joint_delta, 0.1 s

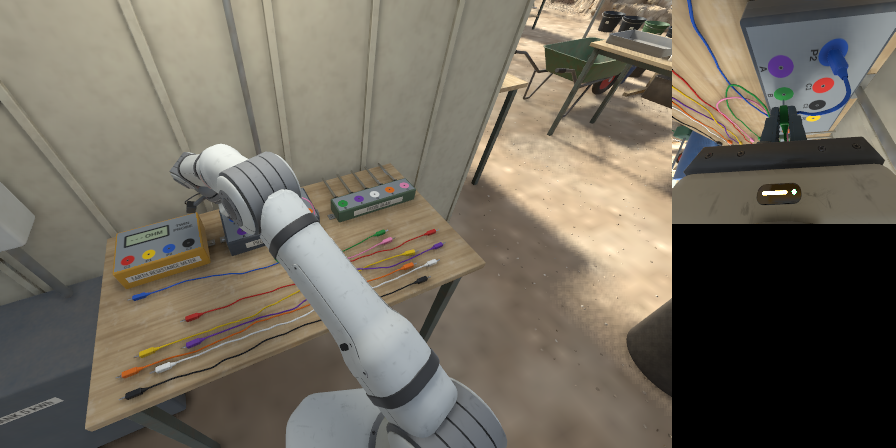R joints -38 58 60 -29 74 121, 653 325 109, 16 -47 -87, 95 32 1, 12. Torso joints 500. Base. Camera 3 142 732, 69 -7 -72, -9 -100 0

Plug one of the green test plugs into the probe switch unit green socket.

R502509501498491504488 B500500500
